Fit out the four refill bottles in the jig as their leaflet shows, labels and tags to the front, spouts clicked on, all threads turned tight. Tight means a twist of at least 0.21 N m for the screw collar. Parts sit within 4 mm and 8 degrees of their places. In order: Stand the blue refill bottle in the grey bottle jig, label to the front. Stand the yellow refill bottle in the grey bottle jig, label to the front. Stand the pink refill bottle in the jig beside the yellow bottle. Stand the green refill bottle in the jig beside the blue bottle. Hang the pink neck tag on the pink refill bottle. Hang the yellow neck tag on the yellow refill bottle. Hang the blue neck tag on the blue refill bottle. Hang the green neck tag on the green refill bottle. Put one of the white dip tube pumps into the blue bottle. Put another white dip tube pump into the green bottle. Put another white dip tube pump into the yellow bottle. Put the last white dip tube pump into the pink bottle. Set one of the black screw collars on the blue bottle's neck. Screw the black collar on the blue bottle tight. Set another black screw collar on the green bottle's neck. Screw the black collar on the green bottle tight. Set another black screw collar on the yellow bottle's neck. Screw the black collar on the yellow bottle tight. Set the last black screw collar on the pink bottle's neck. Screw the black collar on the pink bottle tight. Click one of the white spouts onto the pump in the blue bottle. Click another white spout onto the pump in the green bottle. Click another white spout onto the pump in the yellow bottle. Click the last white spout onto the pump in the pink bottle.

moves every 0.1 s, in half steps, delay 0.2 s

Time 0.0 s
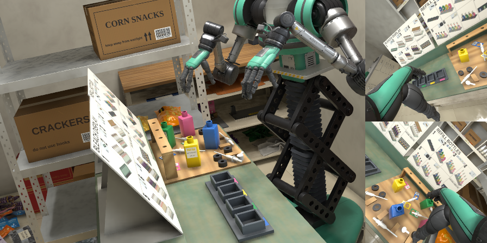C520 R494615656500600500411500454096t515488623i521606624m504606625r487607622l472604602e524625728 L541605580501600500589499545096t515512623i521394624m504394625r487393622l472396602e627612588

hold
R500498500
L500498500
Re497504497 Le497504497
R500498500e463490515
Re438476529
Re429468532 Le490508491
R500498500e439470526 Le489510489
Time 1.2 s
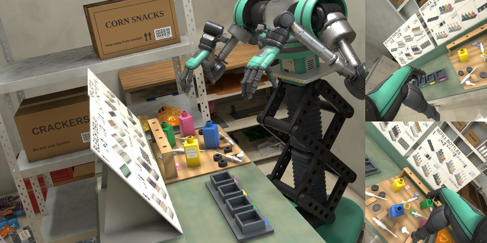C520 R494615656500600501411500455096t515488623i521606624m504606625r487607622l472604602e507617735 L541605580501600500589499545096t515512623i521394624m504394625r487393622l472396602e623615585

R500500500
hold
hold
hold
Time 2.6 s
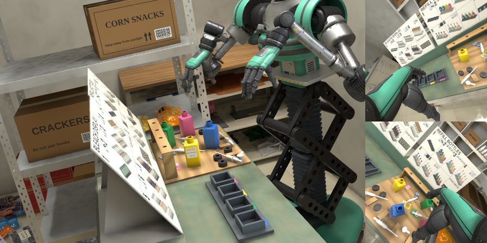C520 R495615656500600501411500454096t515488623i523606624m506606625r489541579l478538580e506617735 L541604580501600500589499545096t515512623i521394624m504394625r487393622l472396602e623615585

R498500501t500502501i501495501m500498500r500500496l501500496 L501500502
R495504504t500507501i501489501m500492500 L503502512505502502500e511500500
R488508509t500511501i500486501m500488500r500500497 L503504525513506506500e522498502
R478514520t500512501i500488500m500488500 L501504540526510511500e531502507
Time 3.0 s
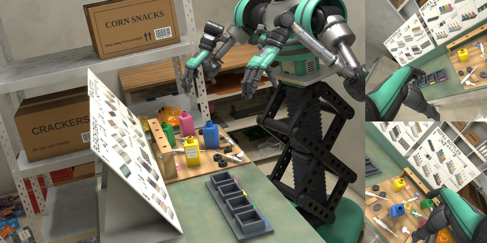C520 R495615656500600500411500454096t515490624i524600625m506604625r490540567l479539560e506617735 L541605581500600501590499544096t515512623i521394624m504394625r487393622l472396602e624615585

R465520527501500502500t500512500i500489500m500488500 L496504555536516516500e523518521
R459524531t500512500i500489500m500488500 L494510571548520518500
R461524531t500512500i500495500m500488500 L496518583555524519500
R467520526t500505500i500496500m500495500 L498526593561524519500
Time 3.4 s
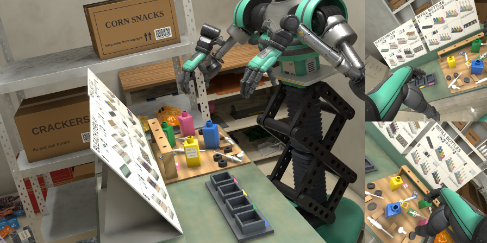C520 R490618659500600501411500454069t515504625i524586626m506590625r490540566l479539560e506617740 L541606590493598519593499537096t515512623i521394624m504394625r487393622l472396602e628616586

R498500501t500504500i500498500m500496500 L495498493495498498500
R498502501500500500500t500501500m500499500r500500499
Rt500503500i500498500m500498500r500500497l500501498
R497500499t500504500i500497500m500497500l501500497
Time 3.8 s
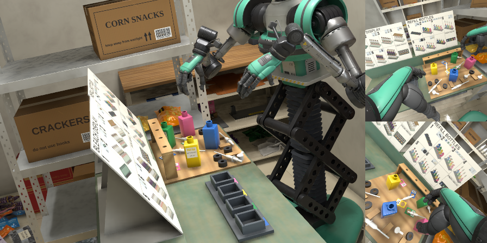C520 R488619661500600501411500454054t515512624i524580626m506581625r490540566l479539560e506618744 L540607598490593534595500530096t515512623i521394624m504394625r488393622l472396602e628626596

Rr500500497l501500497
Rt499500500i500501500m501500500r500500502l500500502
Rt500498500m500501500r500500502l500500502 B499504495
B496513485
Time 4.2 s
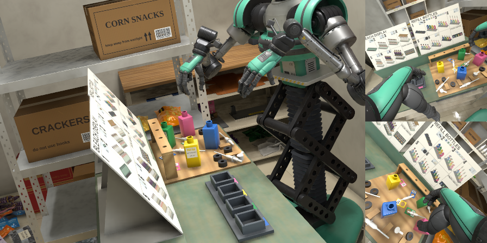C520 R488620661500600501411500454047t515516624i524578626m506578625r490540563l479539557e506618744 L540607596490594532595499531096t515512623i521394624m504394625r488393622l472396602e628622591

Rt500499500m500501500r500500501l500500501 B492524471
B489533460
B488539452
B487543449
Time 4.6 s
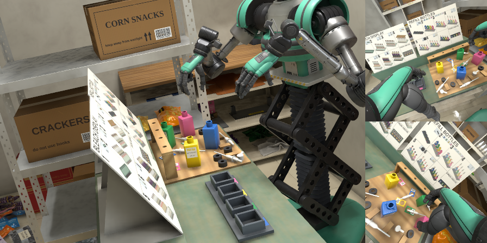C520 R489620663500600500409500459051t515514624i524580626m506580625r490540566l479539559e512618744 L538607595493594532597499526096t515512623i521394624m504394625r488393622l472396602e627622587

B487542449
B488538453
B491532461
B493523473
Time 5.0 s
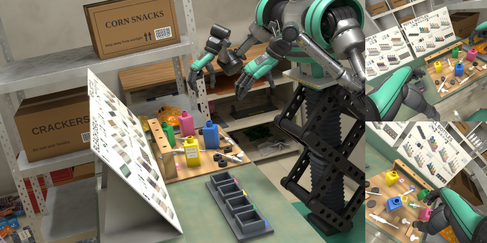C520 R499619664500600501404500472051t515514624i524580626m506580625r490540566l478539560e531618742 L538607590497594533599499513096t515512623i521394624m504394625r488393622l472396602e623621570

B496512486
L498498505
hold
hold
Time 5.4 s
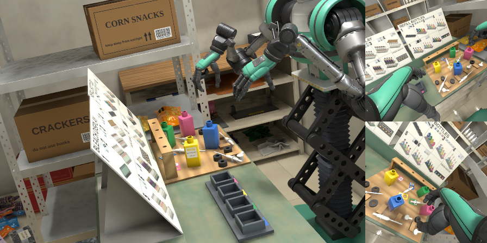C520 R503619664500600501402500479051t515514624i524580626m506580625r490540566l478539560e542618740 L537607587499594534600499506096t515512623i521394624m504394625r488393622l472396602e620621561

hold
hold
R501502497 L501504497
R498518501e507532486 L498516501e507508491
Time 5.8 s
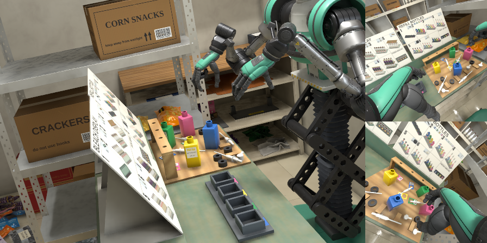C520 R502620665500600501402500479051t515514624i524580626m506580625r490540566l478539560e542618740 L537607588499594533600499506096t515512623i521394624m504394625r488393622l472396602e620621561

R499536503e510562477 L499534503e509520486
R501552502e512582471 L499550503e510534483
R499550498500500500500e511580472 L499552498e508538488
R499546498e508574471 L499546498e504538490
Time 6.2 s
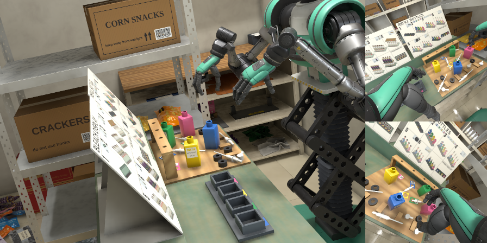C520 R502625665500600501402500479051t515514624i524580626m506580625r490540566l478539560e544624738 L537612588499594533600499506096t515512623i521394624m504394625r488393622l472396602e621623560

R500532500e503562471 L503532501e500530489
R501510502e504540473 L503510501e500512489
Re506516483
hold
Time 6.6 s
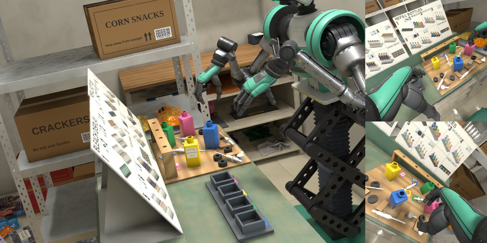C520 R502633664500600500402500478051t515514624i524580626m506580625r490540566l478539560e545639732 L537620588499594533600499506096t515512623i521394624m504394625r488393622l472396602e623631558

hold
hold
hold
hold
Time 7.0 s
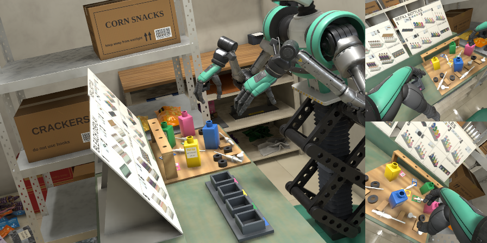C520 R502632665500600500402500478051t515514624i524580626m506580625r490540566l478539560e546641730 L537619588499594533600499506096t515512623i521394624m504394625r488393622l472396602e623631557

Li501500500r500508501l500502501
Li502500500m501500500r500538496l502520507
Li502500500m502500500r502563471l505552498
Lr502554450l507562471
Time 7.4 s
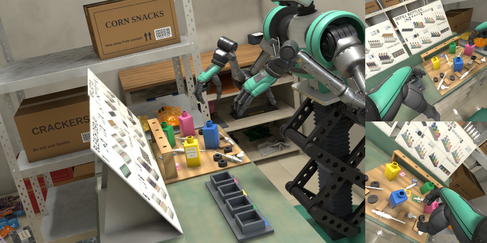C520 R502633665500600501402500478051t515514624i524580626m506580625r490540566l478539560e546641730 L537620588499594533600499506096t515512623i522395624m504394625r487406623l472401605e623631557

Lr502527451l505542452
Li501500500r501505473
Ll500500484
Lr501500498l501500498
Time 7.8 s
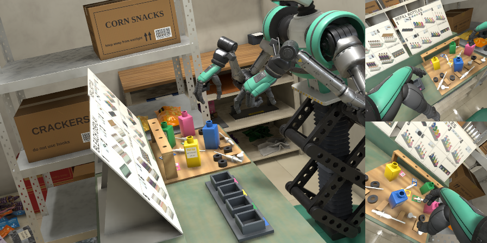C520 R502633665500600501402500478051t515514624i524580626m506580625r490540566l478539560e546641730 L537620588499594533600499506096t515512623i523394624m506394625r490460572l479463570e623631557

R507500497496498500500 L490498497498500501500t500495501i500509501m500506500r500500498l501499497
R519500493488496498500 L471498492496498500500t500489501i500514501m500511500
R536500483476490494500 L456500498488496498500t500489501i500514500m500512500
R556500473461484489500 L449504514482494498500t500487500i500511500m500512500
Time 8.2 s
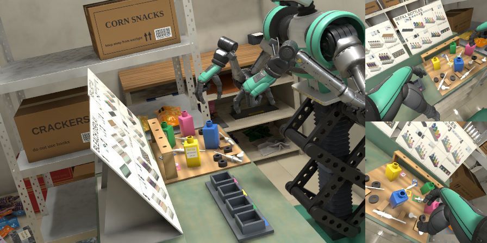C520 R503633664500600499403500478051t515514624i524580626m506580625r490540566l478539560e546641730 L535619588499595533600499506096t515509624i524400625m506397625r490460567l479461561e623630557

R563502458448478484500 L441506525476492499500t500487500i500512500m500512500
R558504440440474479500 L425508523471488498500t500487500i500506500m500512500e415458480
R554510436436472474500 L416508516471488498500t500494500i500505500m500505500e392482504
R559518449433472471500e601536520 L416508516474490500500t500496500i500503500m500505500
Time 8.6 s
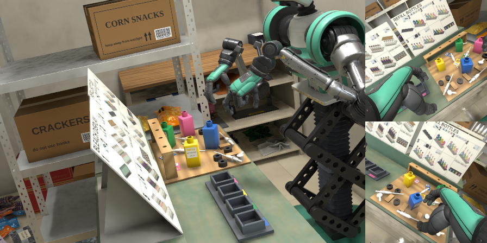C520 R514632656511595471406500466051t515514624i524580626m506580625r490540566l478539560e556648731 L524621589500598519599498511063t515493624i524417625m506413625r490460566l479461559e614620549

R571526472433472466500e615526545 L430506515478492498500t500497500m500502500
R585528503433470462500e631516549 L451502513483494500500t500486499i499507500m500507499r500499498l500500498
R600524529436470459500e649504540 L471500509489496500500t499500500i500501500m500501500r500499500l500501500
R613518548439472455500e655492533 Lt500502500i500499500l500500501
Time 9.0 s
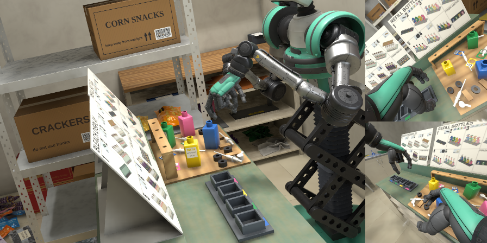C520 R528635646539569438415501447051t515514624i524580626m506580625r490540566l479539560e576655734 L509622591502600503598498518052t515487624i524420625m506419625r490460566l479461559e594618552

R618508552443472454500e643478525 L497498499r500500501l500500501
R611500546450474455500e622472516
R596488537462478463500e596470509
R579478527474484474500
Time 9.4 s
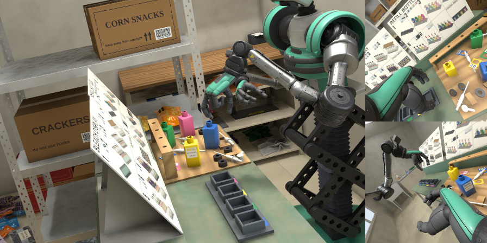C520 R551636655566524429427500432051t515514624i524580626m506580625r490540566l479539560e606654741 L507622592501600499598499519051t515486624i524421625m506420625r490459566l479461560e589618554

R556478517485488484500
R529488508493492492500
hold
hold
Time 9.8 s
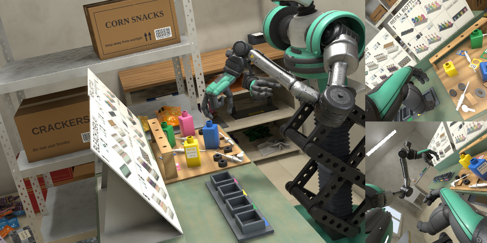C520 R566631660575501433433500425051t515514624i524580626m506580625r490540566l479539560e622648743 L507622592501600499598499519051t515486624i524421625m506420625r490460566l479461559e589618553

hold
B500500499
B500500492
B500500477
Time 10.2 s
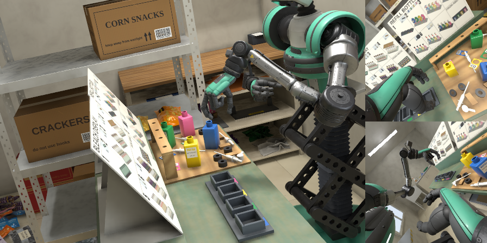C520 R566631661575501434434500425051t515514624i524580626m506580625r490540566l479539560e622648743 L507622592501600499598499519051t515486624i524421625m506420625r490460566l479461559e589618553

B499499460
B499499446
B499498435
B499499429
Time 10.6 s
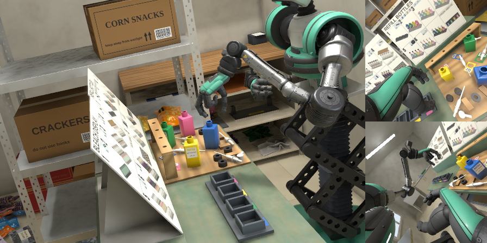C520 R566631665568501427427500432051t515514624i524580626m506580625r490540566l479539560e629648742 L500622603501600499600499510051t515486624i524421625m506420625r490460566l479461559e578618557

B498499428
B499499433
B499498442
B499499457
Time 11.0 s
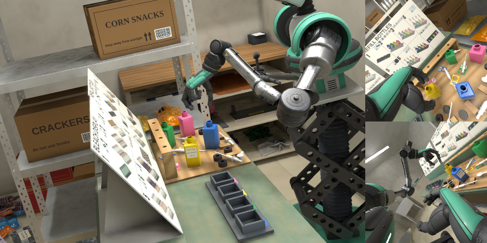C520 R566631676553501415415500447051t515514624i524580626m506580625r490540566l479539560e644648739 L489622627501600499599499490051t515486624i524421625m506420625r490460566l479461559e557618567

B499500474
hold
hold
hold
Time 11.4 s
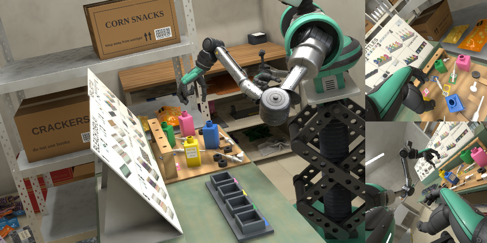C520 R567631680545501411411500455051t515514624i524580626m506580625r490540566l479539560e649648736 L486622638501600499598499482051t515486624i524421625m506420625r490460566l479461559e549618572

hold
hold
L498502494500508500500
L497508486500520500500
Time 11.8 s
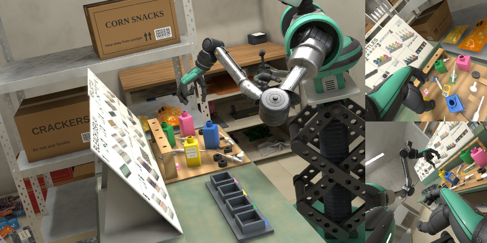C520 R567631680545501411411500455051t515514624i524580626m506580625r490540566l479539560e649648736 L486622638501600499598499482051t515486624i524421625m506420625r490460566l479461559e549618572

L492516475500536500500
L489522466500552500500
L486528454500566500500
L484532448501576502500
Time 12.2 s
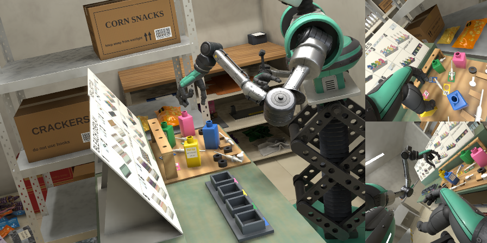C520 R567631680546501411411500454051t515514624i524580626m506580625r490540566l479539560e649648736 L485624635501600499594499465051t515486624i524421625m506420625r490460566l479461559e552618569

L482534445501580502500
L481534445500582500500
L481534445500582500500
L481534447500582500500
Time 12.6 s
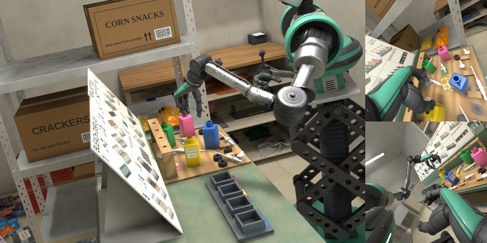C520 R567631680546501411411500454051t515514624i524580626m506580625r490540566l479539560e649648736 L482631624500600498563499422051t515486624i524421625m506420625r490460566l479461559e559616562

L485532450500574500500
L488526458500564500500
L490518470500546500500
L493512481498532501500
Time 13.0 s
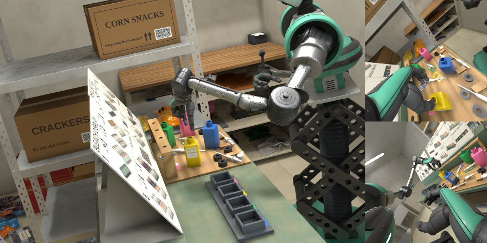C520 R567631680545501411411500455051t515514624i524580626m506580625r490540566l479539560e649648736 L479638614500600500514499401051t515486624i524421625m506420625r490460566l479461559e554616566

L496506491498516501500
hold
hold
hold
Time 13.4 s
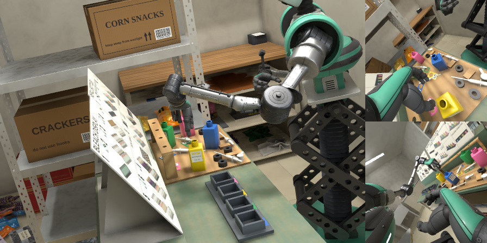C520 R567631680546501411411500454051t515514624i524580626m506580625r490540566l479539560e649648736 L478640611500600500494500400051t515486624i524421625m506420625r490460566l479461559e550615569

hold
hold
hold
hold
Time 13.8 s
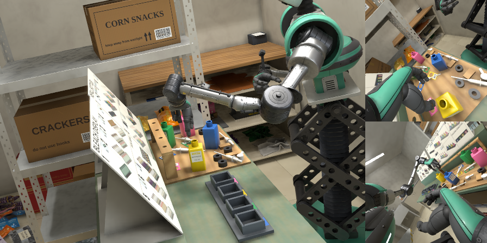C520 R567631680546501411411500454051t515514624i524580626m506580625r490540566l479539560e649648736 L478640611500600499494499400051t515486624i524421625m506420625r490460566l479461559e550615569

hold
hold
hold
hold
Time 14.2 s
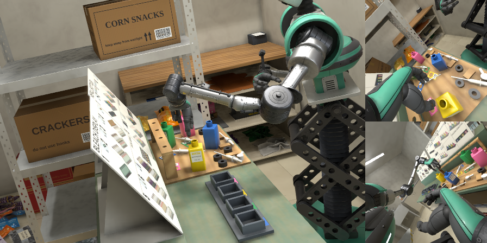C520 R567631680546501411411500454051t515514624i524580626m506580625r490540566l479539560e649648736 L478640611500600499494499400051t515486624i524421625m506420625r490460566l479461559e550615569

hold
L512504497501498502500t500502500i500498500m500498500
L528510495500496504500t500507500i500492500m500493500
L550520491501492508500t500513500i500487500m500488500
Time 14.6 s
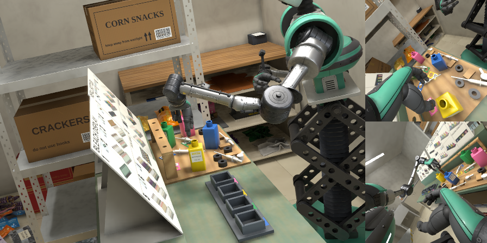C520 R567631680546501411411500454051t515514624i524580626m506580625r490540566l479539560e649648736 L478640611500600499494499400051t515486624i524421625m506420625r490460566l479461559e550615569

L568526488501488513500t500512500i500488500m500488500
L574528486501488513500
L571526489500490511500
L566526493502490510500e587490464
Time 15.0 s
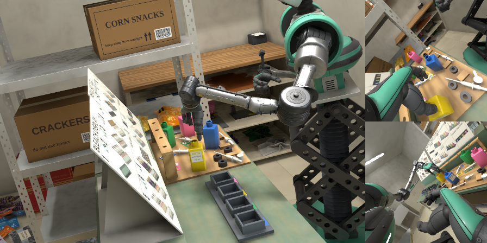C520 R567631680546501411411500454051t515514624i524580626m506580625r490540566l479539560e649648736 L490645608492600499502499400078t515499624i524407626m506406625r490460566l479461559e567615557

L571530494500490511500e597536490
L584536488499486513500e617572514
L590536484499484513500e632576529
L590536482497484514500
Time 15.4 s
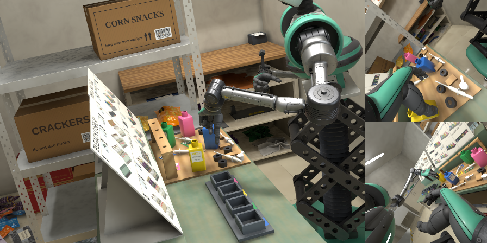C520 R567631680546501411411500454051t515514624i524580626m506580625r490540566l479539560e649648736 L502650607484599498508500400080t515501624i524406625m506406625r490460566l479461559e581615553

L576530485496486512500
L556524489497490508500
L534516493
L514508497500498500500
